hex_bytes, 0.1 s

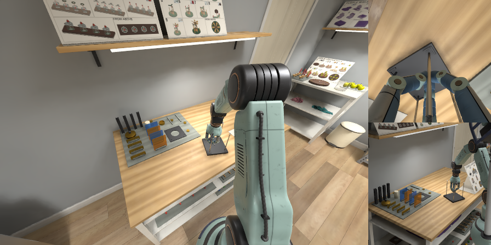R 177 603 533, 1 100 2, -59 -1 81, 0, tips 0 -5 145, 4 3 146, -5 3 147. Base. Head -30 40. Camera 715, 0 64 77, 100 0 0

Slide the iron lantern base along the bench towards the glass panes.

89C7F17FD804800875AAA800800800800800800800800800800800800800800
